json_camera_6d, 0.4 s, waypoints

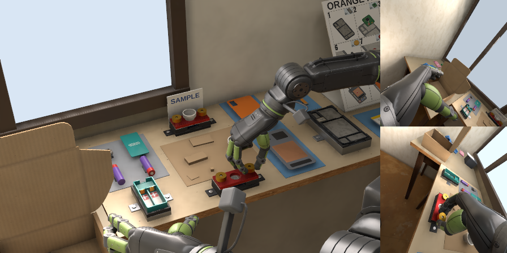R 136 90 1395, 6 83 55, -98 17 -14, 17, tips 16 30 124, 24 61 125, 6 63 124, -9 41 58, -21 40 52. L -54 141 894, -11 -19 98, 99 -1 11, 96, tips 15 12 123, 21 -106 124, 4 -106 125, -13 -107 122, -28 -104 102. Base. Camera 900, -4 -83 -56
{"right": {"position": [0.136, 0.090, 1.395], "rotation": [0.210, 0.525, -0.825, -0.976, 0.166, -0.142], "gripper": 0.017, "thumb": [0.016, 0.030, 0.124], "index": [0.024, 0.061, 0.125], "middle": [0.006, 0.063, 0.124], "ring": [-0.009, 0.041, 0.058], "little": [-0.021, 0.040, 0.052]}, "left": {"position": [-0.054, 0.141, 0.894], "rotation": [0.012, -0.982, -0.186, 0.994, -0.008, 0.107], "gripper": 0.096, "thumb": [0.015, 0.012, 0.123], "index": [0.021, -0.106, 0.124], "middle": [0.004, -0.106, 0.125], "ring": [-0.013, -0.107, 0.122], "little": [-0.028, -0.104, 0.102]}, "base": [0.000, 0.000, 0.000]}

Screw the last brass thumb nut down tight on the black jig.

{"right": {"position": [0.136, 0.089, 1.395], "rotation": [-0.507, 0.497, -0.704, -0.860, -0.240, 0.450], "gripper": 0.002, "thumb": [0.016, 0.046, 0.119], "index": [0.022, 0.055, 0.123], "middle": [0.006, 0.057, 0.122], "ring": [-0.010, 0.042, 0.057], "little": [-0.021, 0.041, 0.052]}, "left": {"position": [-0.054, 0.141, 0.894], "rotation": [0.012, -0.983, -0.184, 0.994, -0.008, 0.108], "gripper": 0.096, "thumb": [0.015, 0.012, 0.123], "index": [0.021, -0.106, 0.124], "middle": [0.004, -0.106, 0.125], "ring": [-0.013, -0.107, 0.122], "little": [-0.028, -0.104, 0.102]}, "base": [0.000, 0.000, -0.001]}
